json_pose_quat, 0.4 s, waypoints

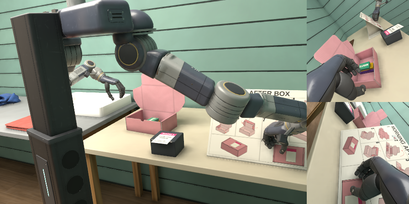R 495 -475 76, 38 8 -92, 22 96 17, 30, tips 15 24 125, 21 69 125, 4 69 126, -12 71 122, -27 72 109. L 435 380 196, 7 -24 -97, -50 83 -24, 35, tips 15 -22 124, 21 -72 125, 4 -72 125, -12 -72 121, -27 -74 109. Base. Camera -463 -807 532, 68 68 -25, 69 -72 -8
{"right": {"position": [0.495, -0.475, 0.076], "rotation": [0.189, 0.124, 0.972, 0.065], "gripper": 0.030, "thumb": [0.015, 0.024, 0.125], "index": [0.021, 0.069, 0.125], "middle": [0.004, 0.069, 0.126], "ring": [-0.012, 0.071, 0.122], "little": [-0.027, 0.072, 0.109]}, "left": {"position": [0.435, 0.380, 0.196], "rotation": [0.001, -0.264, 0.957, -0.124], "gripper": 0.035, "thumb": [0.015, -0.022, 0.124], "index": [0.021, -0.072, 0.125], "middle": [0.004, -0.072, 0.125], "ring": [-0.012, -0.072, 0.121], "little": [-0.027, -0.074, 0.109]}, "base": [0.000, 0.000, 0.000]}

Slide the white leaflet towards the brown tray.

{"right": {"position": [0.519, -0.463, 0.076], "rotation": [0.190, 0.151, 0.968, 0.060], "thumb": [0.015, 0.025, 0.124], "index": [0.021, 0.069, 0.126], "ring": [-0.013, 0.071, 0.122]}, "left": {"position": [0.435, 0.381, 0.195], "rotation": [0.001, -0.262, 0.957, -0.121], "middle": [0.004, -0.071, 0.125], "ring": [-0.012, -0.072, 0.122]}}
